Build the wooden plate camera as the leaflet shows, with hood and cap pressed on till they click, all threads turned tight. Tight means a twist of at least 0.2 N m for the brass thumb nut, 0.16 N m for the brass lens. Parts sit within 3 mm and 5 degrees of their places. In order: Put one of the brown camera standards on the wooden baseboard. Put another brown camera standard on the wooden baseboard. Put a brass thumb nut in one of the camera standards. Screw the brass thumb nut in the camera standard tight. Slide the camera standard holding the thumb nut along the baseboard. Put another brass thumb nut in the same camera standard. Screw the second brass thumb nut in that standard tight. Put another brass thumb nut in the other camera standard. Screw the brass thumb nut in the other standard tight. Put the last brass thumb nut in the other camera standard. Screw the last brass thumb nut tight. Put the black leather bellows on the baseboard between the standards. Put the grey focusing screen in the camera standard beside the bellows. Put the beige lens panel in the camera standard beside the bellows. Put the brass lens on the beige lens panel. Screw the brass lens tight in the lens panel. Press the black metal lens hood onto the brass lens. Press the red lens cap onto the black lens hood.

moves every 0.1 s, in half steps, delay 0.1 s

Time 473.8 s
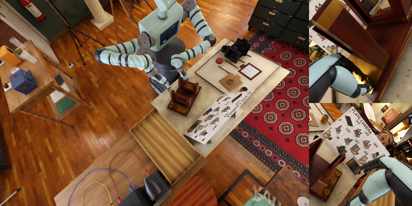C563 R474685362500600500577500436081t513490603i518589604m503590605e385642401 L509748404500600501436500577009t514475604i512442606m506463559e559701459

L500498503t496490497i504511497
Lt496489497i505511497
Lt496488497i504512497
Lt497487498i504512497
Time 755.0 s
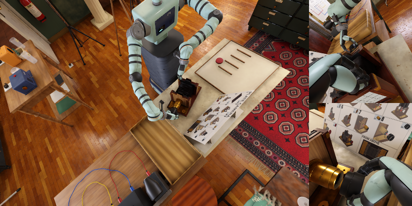C563 R484732333514580559580526446044t509508604i520564605m507565605e425687384 L501714393500600500533500595000t513464603i520458605m505460604e563662466

R504496515 L502504504
R505494514498502499500 L502504504
R505496514 L500508503
R506496512
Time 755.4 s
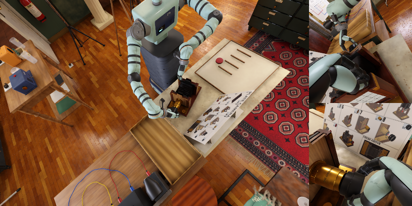C563 R485732335515580558579526444044t509508604i520564605m507565605e422688385 L501715393500600500533500595000t513464603i520458605m505460604e563663466

R506496512 L502510504
R506496512
R506496512 L502512504
R506496512 Lt500498500
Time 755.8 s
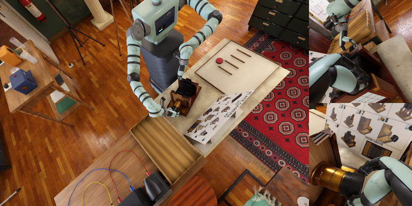C563 R486732338515580557579525444044t509508604i520564605m507565605e421689386 L501715393500600500533500595000t513465603i520459605m505460604e562663466

R504496511 Lt501490496i499504498m500504498
R504496511 Lt503475487i496511494m499511493
R508494513 Lt506464475i494518490m498517488
R508494516 Lt506466476
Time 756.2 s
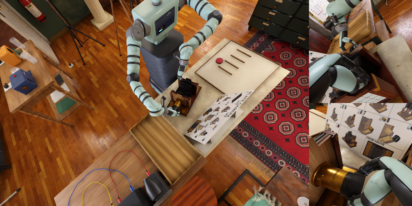C563 R487732339515580557579525444044t507508604i520564605m507565605e420690386 L501715392500600500533500595000t513461602i520461604m505461604e562664466

R508494519 Lt506469478
R512496521
R513496522
R512496521 Lt506470478
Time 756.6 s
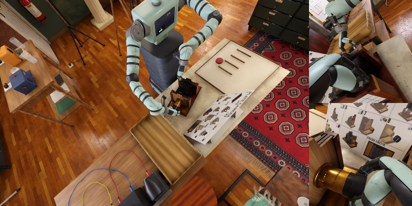C563 R488732340515581557578525443044t504509604i519564605m506566605e419690387 L501715392500600500533500595000t513458601i519462604m505461604e563664466

hold
Lt504476484i496512494m498513492
Lt502482489i498509496m498509494
R506498512t516540488i497480494m499477492 Lt501489494i499505498m499506497
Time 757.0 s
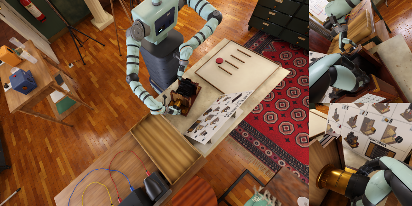C563 R488731341515581557578525443042t501509603i520562605m506566605e418690387 L501715392500600500533500595000t513459602i519462604m505461604e563664466

Rt508520498i499490498m500488497 Lt500496497i502502500m498502500
Rt499500500i501500500m500499500 Lt500503500i506496502m499498502
Rt500499500i500501500m500501500 Lt499504500
Rt501499500i500502500m500502500 Li503495502m500496503
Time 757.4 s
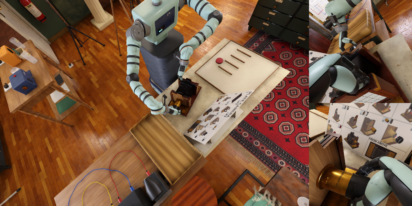C563 R489731342515580557579525444045t500507603i521562605m507566606e418690387 L502715392500600500532500595000t512462602i520463604m504462604e563664467

Rt502500500i500503500m500502500 Lt498503500
Rt501498500i500503500m500503500 Li502496501
Rt506494500i500509500m499508499 L498510506
Rt508491501i500514501m499513500 Li503495502
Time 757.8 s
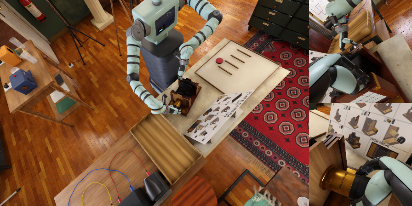C563 R489732343515580558579525444049t501506603i521565605m507569606e418691387 L502715392500600500532500595000t512462601i520462604m504462604e562664466

Rt509494501i500511500m499509500
Rt506498501m499503500 Lt497502500
Rt504501501 Lt497503500
Lm499496503
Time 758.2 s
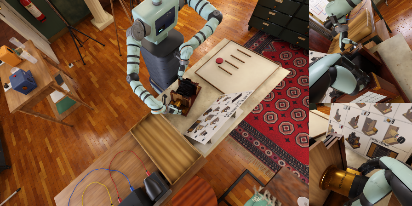C563 R489732342515580558579525444068t510498604i521578605m506579605e418691387 L502715392500600500532500595000t512463601i520462604m504462604e562663466

R494488491t501501500 L498492506t498503500
R485474474t501501500 L500464507m499495503
R480456463 L517436518500492500500
R482442461497500500500 L541428536500484500500t500492497i499503499m500503497
